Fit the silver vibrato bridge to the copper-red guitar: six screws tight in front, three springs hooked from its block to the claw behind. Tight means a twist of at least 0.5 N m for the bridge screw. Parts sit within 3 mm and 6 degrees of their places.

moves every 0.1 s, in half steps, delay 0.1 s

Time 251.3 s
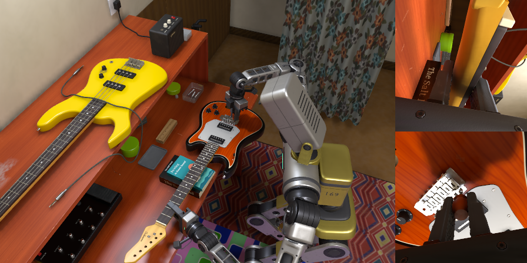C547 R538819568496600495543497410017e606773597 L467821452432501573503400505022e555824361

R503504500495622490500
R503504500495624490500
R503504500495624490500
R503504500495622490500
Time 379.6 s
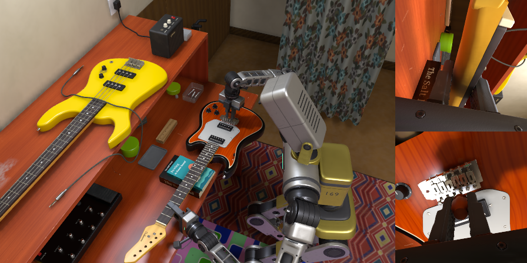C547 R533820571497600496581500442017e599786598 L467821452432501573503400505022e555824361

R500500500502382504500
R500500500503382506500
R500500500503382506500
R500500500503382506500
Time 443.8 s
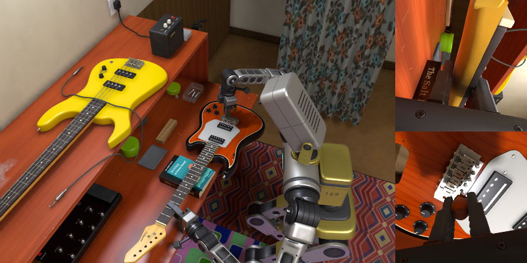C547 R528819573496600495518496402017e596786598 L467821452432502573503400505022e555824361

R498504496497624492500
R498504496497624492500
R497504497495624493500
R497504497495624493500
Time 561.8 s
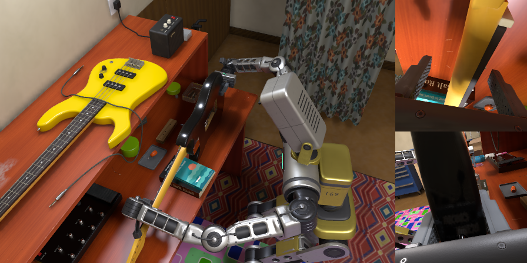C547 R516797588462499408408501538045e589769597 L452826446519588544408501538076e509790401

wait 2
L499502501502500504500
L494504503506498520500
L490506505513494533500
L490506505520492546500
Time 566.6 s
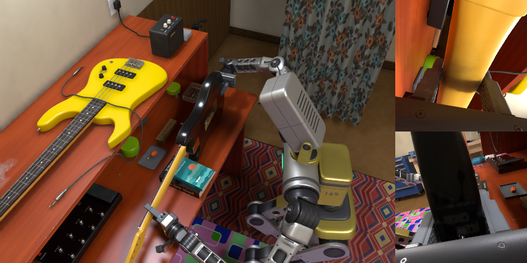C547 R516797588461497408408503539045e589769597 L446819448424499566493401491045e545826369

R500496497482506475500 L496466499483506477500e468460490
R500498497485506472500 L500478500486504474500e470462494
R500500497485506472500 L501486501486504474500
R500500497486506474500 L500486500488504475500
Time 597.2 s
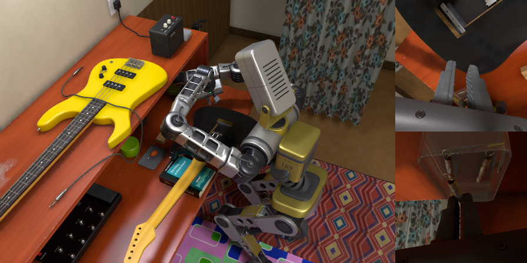C547 R492830638536574557409515537006e544780606 L512793567515595526403519484016e475746487

R593494482499498501500e580452560 L488494510515468478500
R590494476493496505500e578442548 L485494511515466475500
R576488461485488516500e591440543 L485494511512468475500
R560480444474478531500e612456543 L486494509510470474500
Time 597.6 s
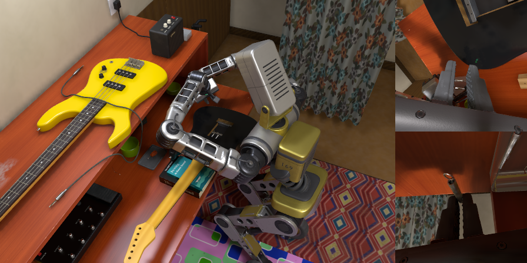C547 R512828634531576557407512533006e561770619 L509791569522588542416539462016e472749480

R547474432469470540500e626478540 L489494509510472474500
R532472426468464544500e630500533 L488494508509474476500
R514472429468462547500e618518522 L488494508509474476500
R490474434469460548500 L486494509510472471500
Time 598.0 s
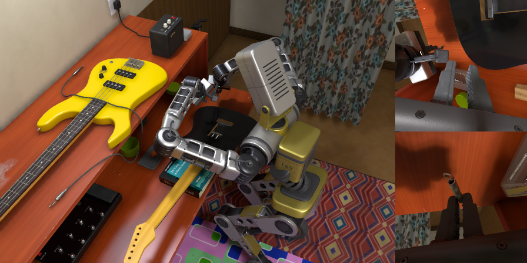C547 R521822619492591541401487510006e587764628 L506790571528580553435557450016e469753474

R464478442474462546500 L485494511510472468500
R441480452478464545500 L485492511509472467500
R422478458479464546500 L486492509508474464500
R406472460479460549500 L485492508507476463500
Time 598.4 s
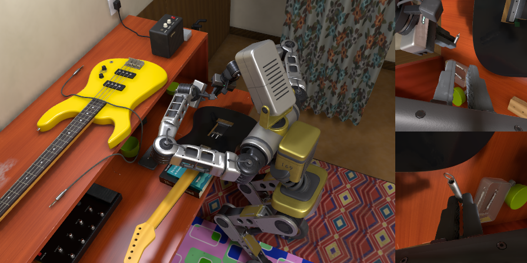C547 R513817607454587517411455488006e602770629 L503788573534568565462573443016e467757469

R408462459480458552500 L485492508507478466500
R425450455480458552500 L488494508505484474500
R453436451480458552500e523516499 L494496503504490484500
R479424446480458555500e534514496 L499498501
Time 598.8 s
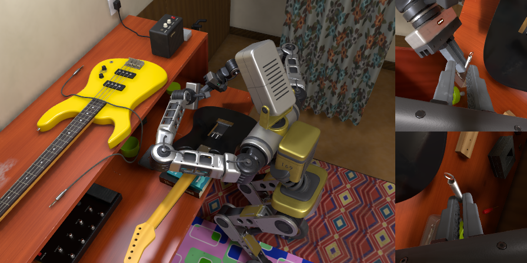C547 R496808597425565485440424474006e604774630 L500787575538557573488581443016e465763465

R497426451481464550500
R504440460485474537500
R505462474491484524500
R504484490
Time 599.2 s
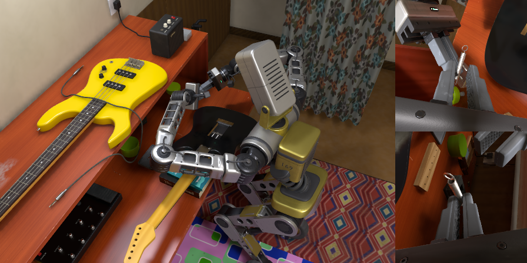C547 R495794587416536460473407474006e611778629 L500787575538556574490582444016e465763464

hold
hold
hold
L508510512501504501500
L515518525501506501500
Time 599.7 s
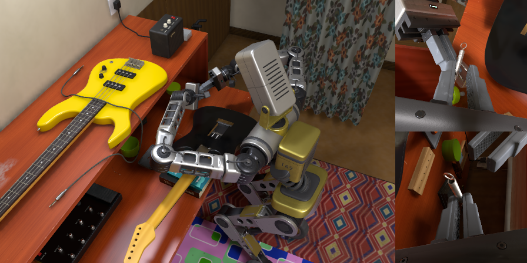C547 R496793587415533458476406475006e612779629 L500787575538556574489582444016e465763464

L517520529501504501500e501502531
L514518523e502498524
L509514517e502500518
L506510511e502500513
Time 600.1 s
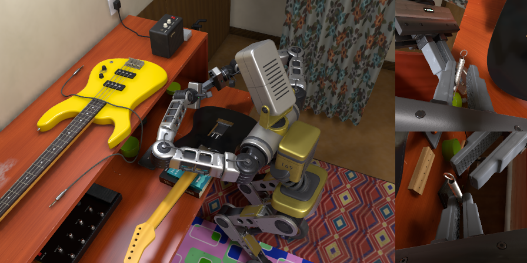C547 R495793587415533459476406475006e611778629 L503791580540556573487582445016e465764470

L505506507
L502502504
hold
hold
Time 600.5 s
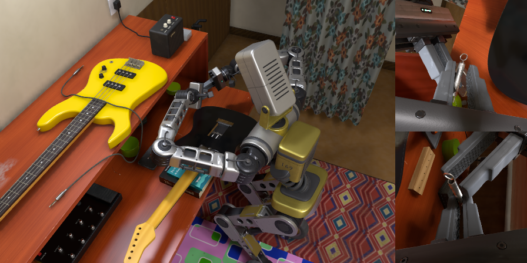C547 R495793587415533459476406475006e611779629 L504792582539555573487582445016e465764472

hold
L501502501500502500484
hold
hold
hold
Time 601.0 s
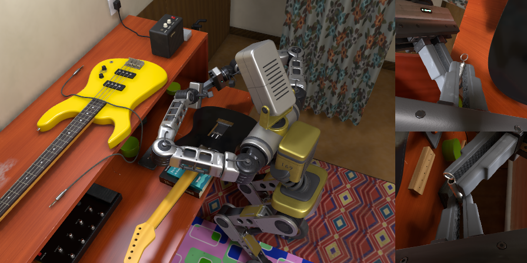C547 R495793587415533459476406475006e611778629 L504792582540555573487582445006e465765472

hold
R499498499499498501540
R499498499499498501540
R500500500500500500540
R500502500500500500517
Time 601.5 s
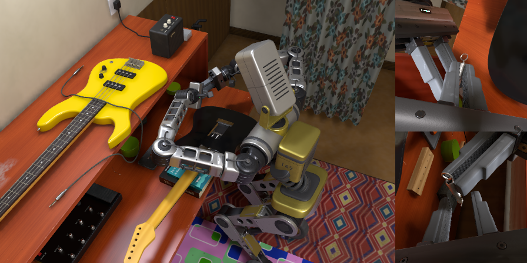C547 R495793587415532458477406475043e611779629 L504792582540556573486582445006e465765472

R500500500500500500500
R500500500
hold
hold
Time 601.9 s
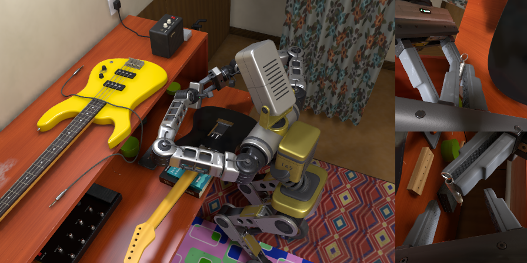C547 R495793587415532458477406475060e611779629 L504792582540555573486582445006e465765472

R501500501
R506498503
R512496505 L497494494
R519494509 L492486482
R523498516501504493500 L493490475498504514500
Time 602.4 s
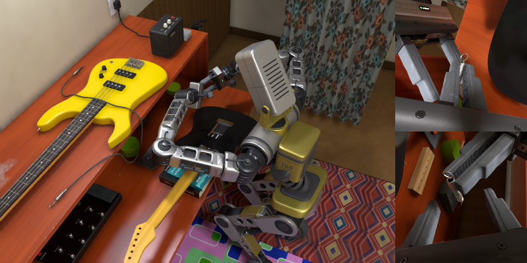C547 R497792587415532458477406475060e613779629 L504792582540555573486582445006e465765472

R525508529505510480500 L500508476499512540500
R521524539510518468500 L509522478497522560500
R512540546514528458500 L512530478493528567500e519442518
R505550551515536451500 L515532478489530568500
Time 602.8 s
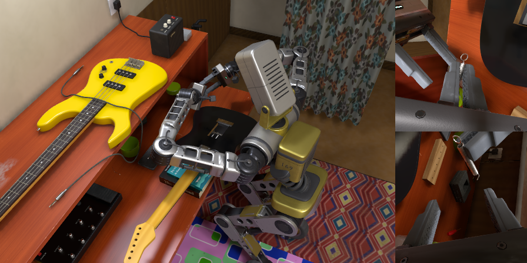C547 R502795593418545466462411473060e617777628 L504793577531566569461575446006e466759470

R505552554518540448500 L515532478486532569500
R508552556520542448500 L515532478483536566500
R511554559523546448500 L515530478479540562500
R511552559525548449500e416466499 L516530477473540559500
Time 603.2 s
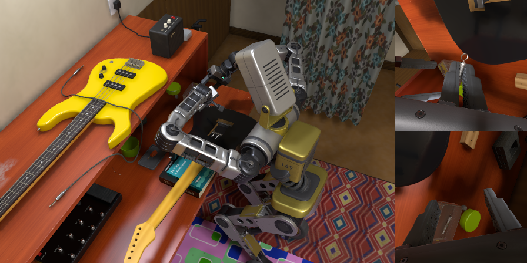C547 R503804603432573492430432478060e607772629 L507799573511581558423543454006e472747476

R511550556525546452500e413466494 L516528477470542556500
R512544552526544456500 L515526475467544554500e548460555
R512542549527542459500 L515526475464544551500e551466557
R512540549528542461500 L516526477460544547500e552476562
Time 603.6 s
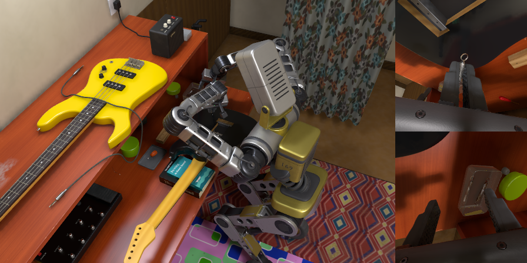C547 R505815616465590525407465498060e589766628 L510806568488591540402496479006e481738488

R513540548531542460500 L516528477455544543500e554486563
R510538548534542463500 L516526477452544540500e555492561
R502538551535542465500 L516524474451544536500e555500561
R474530546529532472500 L512526478457536529500e545506552
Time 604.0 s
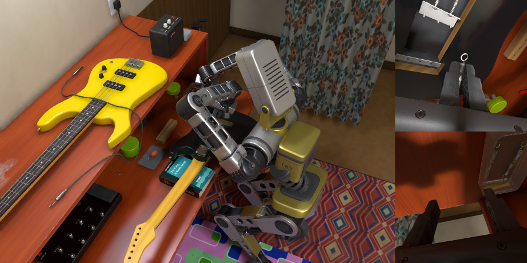C547 R508824627504586551403491524060e570765623 L514812562466592518409462519006e492735501

R434516537515516487500 L506534484472520515500e526512537
R418508528 L502536489486508506500
R424506520 L498532493
R448504512499496501500 L498524496500502500500
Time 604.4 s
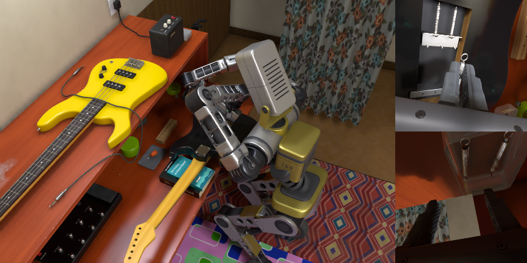C547 R497829637529574561410500543060e550770612 L516819558452588502424457549006e499737510

R476502505 L501512499
hold
hold
hold
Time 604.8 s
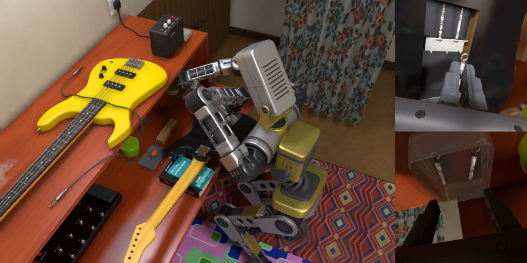C547 R490829638528574561409500541060e545773607 L516822557452587503425457550006e498738511

hold
L497502500
L497504500501500501500
L499504499
L500504497
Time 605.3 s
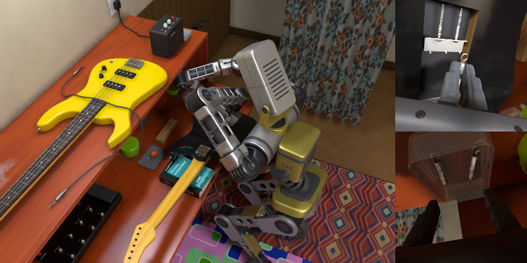C547 R490829638527574561409500541060e545772607 L515823557451587503425457550006e498738511

hold
L500504500
L500504500
L500504500
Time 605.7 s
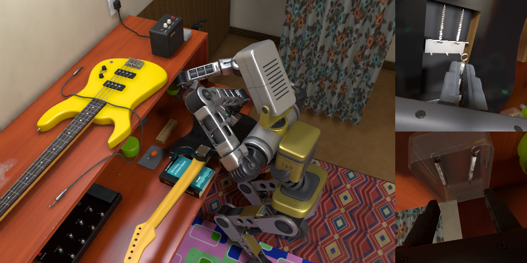C547 R490829638527574561409500541060e545772607 L515823557451587503425456550006e498739511

hold
L500502500
hold
hold
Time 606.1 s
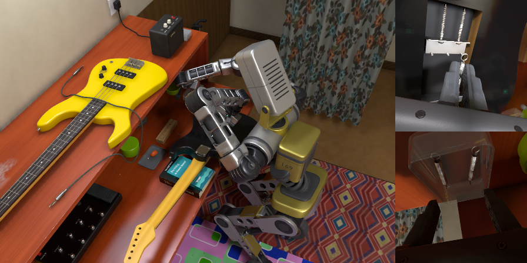C547 R490829638527574561409500541060e545772607 L515824557451587503425456550006e498739511

hold
L500500500500500500510
L500500500500500500505
hold
hold
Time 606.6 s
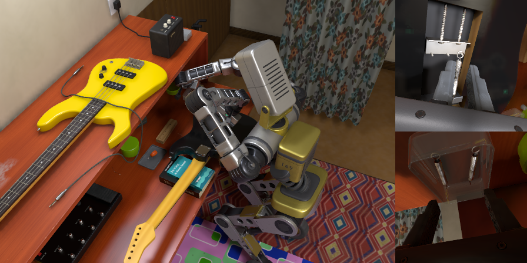C547 R490829638527574561409500541060e545772607 L515824557451587503425456550012e498739512

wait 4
L500498500
L503494500
L503492500501500499500
L503492500506500497500
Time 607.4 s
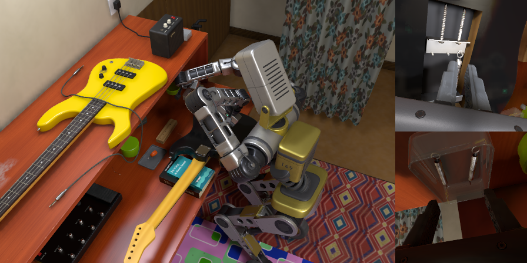C547 R490829638527574561409500541060e545772607 L516823557451587503425456550011e498739511

L503494500508500497500
hold
hold
hold
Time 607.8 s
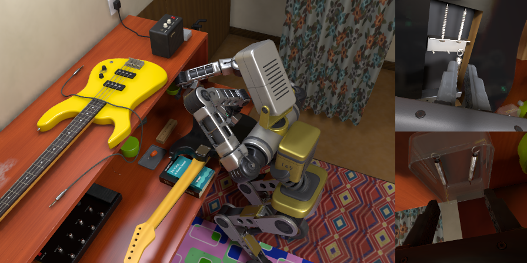C547 R490829638527574561409500541060e545772607 L516822557453588507424456548011e497738510

L500500500500500500488
hold
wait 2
L500502500
L499504499
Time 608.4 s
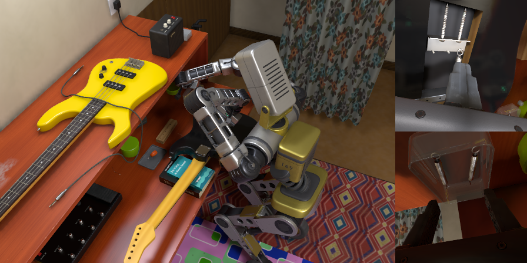C547 R490829638527574561409500541060e545772607 L516822557453588507424456548000e497738510

L499506499
L499510499
L499514499
L499512499
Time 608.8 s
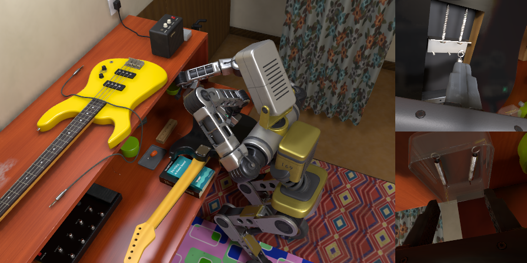C547 R490829638527574561409500541060e545772607 L516823557453588507424456548000e497738510

L500512497
L500516497
L500518497
hold
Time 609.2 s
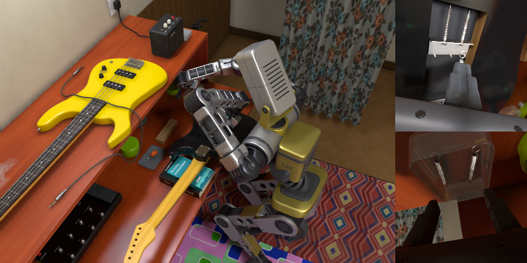C547 R490829638527574561409500541060e545772607 L516824557452587508425454547000e497739510

L500514497
L501506499
L500498500
L501486501
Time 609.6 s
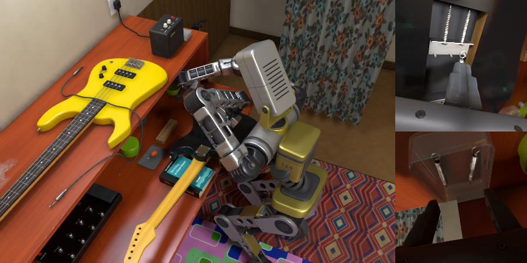C547 R490830638527574561409500541060e545773607 L516824557452588508425455548000e497739510

L503482503
L501488501
hold
hold
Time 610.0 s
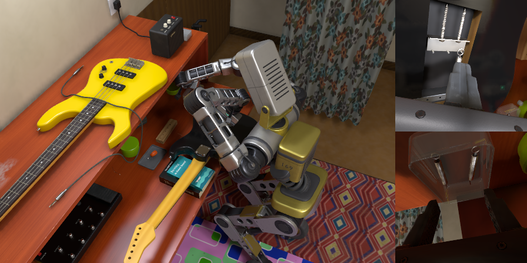C547 R490829638527574561409500541060e545772607 L516822557453588507424456548000e497738510

hold
R499500510503502506460
R497502519503502511460
R495502526505502515467
R497502527508502515500
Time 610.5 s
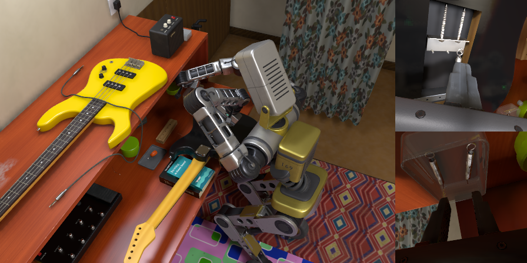C547 R490829640526574562409497542030e546772608 L516822557453588507424456548000e497738509

R498502526508500515500
R498504523505500515500
R499516513496502513500
R499528504491502510500
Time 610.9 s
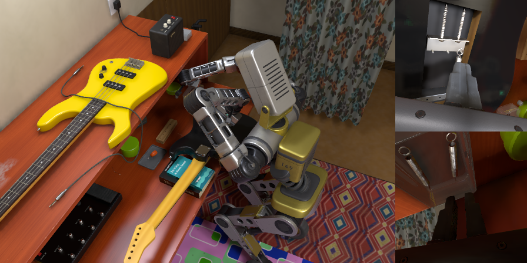C547 R489830646517574565411483542012e550772612 L516822557453588507424456548000e497738509

R497530500486500509500
R497528500486500509500
R499520501492500506500
R499512501
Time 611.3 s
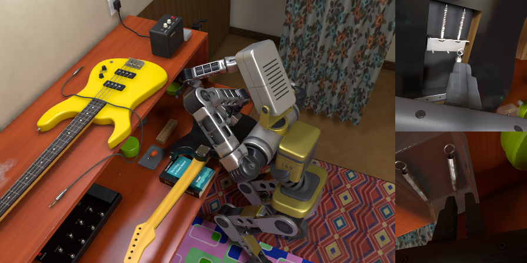C547 R489836646512581558413480545012e553775614 L516822557453588507424456548000e497738509

R500508500
R499510499
R499508499
R500506500
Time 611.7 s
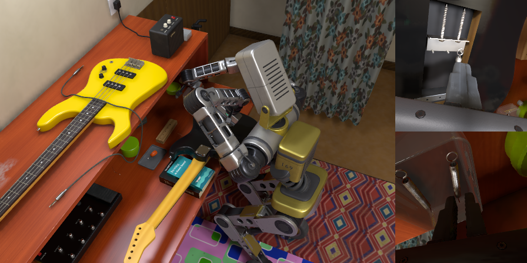C547 R489838646511581557413480545012e553776614 L516822557453588507424456548000e497738509

hold
hold
R500502500
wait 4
R500504500
hold
hold
R500504500500500500488 L500494503500500500516
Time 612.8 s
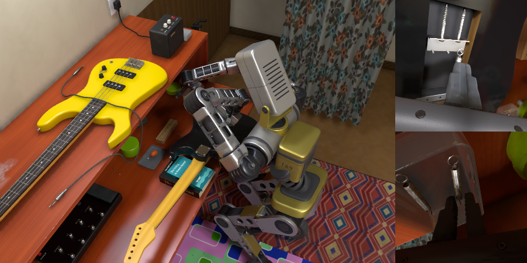C547 R489839646511581557413480545012e552776614 L516822557453588507424456548000e497738509

L500488503e507490495
L500480506499508499500
L502474507497518497500
R500498500 L500474508498530496500
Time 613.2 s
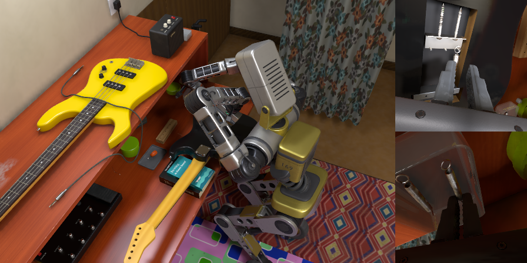C547 R489839646511581558413480545006e552777614 L516820557453588507425456549016e497736508

R500490500 L500476508498540496500
R503478500503500497500 L499474507497544497500
R506466500508500494500 L500474508497544497500
R517458496515500489500 L500476508500546497500
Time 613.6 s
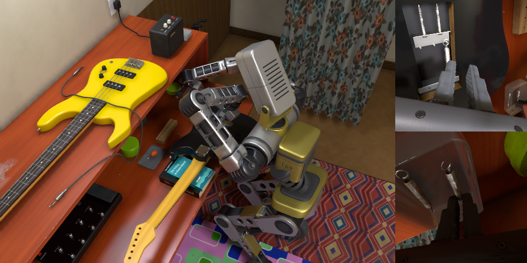C547 R489838646511581558413480545006e553775614 L516814559458589517438459567016e492735502

R536458493516500488500 L502474507500546500500e476496464
R570472489511500491500 L502474507501546501500e480496465
R597490483 L502474510503544503500
R599498475493502499500 L500474508503544503500
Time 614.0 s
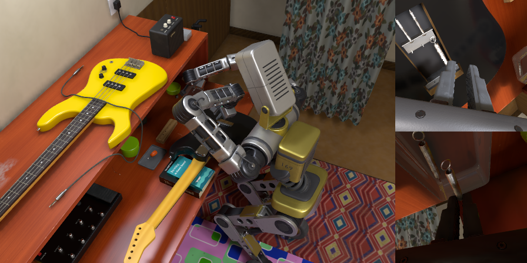C547 R497829645516573566411482542006e557770617 L517808561468590531468459585016e487735495

R591498466480502498500 L500474508504544504500
R583496446459502495500e578486528 L502474507505544507500
R579494426440504494500 L502474507505544507500
R569488416432504494500 L500472508507544507500
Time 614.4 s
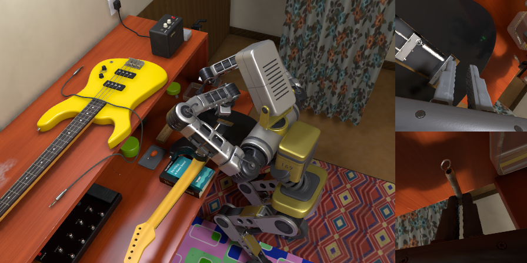C547 R515829639517579558411487544006e576767625 L517803563477588542495456590016e482737488

R559486415429502494500 L500474508507544510500
R546482420433502496500 L502474507509544511500
R532476426436504498500 L502472507510542512500e484510467
R515468427435504503500 L499472507510542512500e486510468
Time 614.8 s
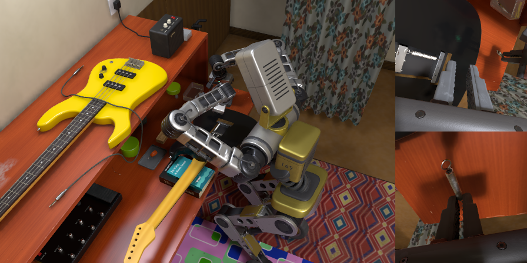C547 R531825619522597509412516545006e589768629 L517796565488584553532452582016e477740481

R504460425432502503500 L502472507512542514500
R488454427429502506500 L502472507515540514500
R474450430431504507500 L502472507515540514500
R468448438435506508500 L502472507515540516500
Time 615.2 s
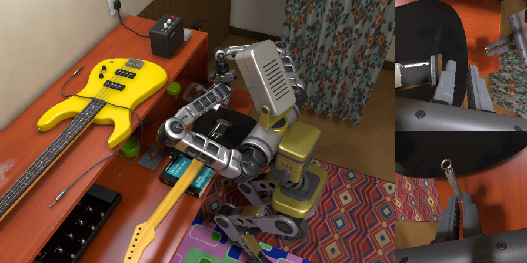C547 R532817603520590461412534533006e593771629 L517790566498577563560450563016e474743475

R462448444440506510500e482510499 L502472507516538518500
R462446446438506511500e482514499 L502472507519538518500
R465442443435506511500e486530501 L500472506519538518500
R472444445433508511500e494538503 L500470506521536519500
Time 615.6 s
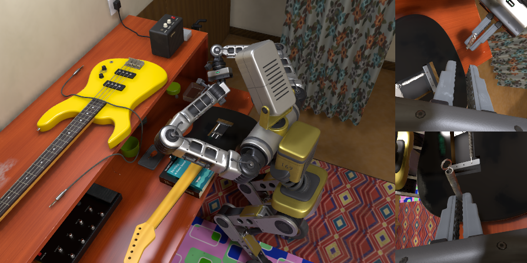C547 R525805590513563423411541519006e590774629 L518783568509569571581453536016e471747470

R484448447433508511500 L502472507521534519500
R495452449433510511500 L500478506516528515500
R502454453435510508500 L500484503512520511500
R506464464448510506500 L501490501507510507500
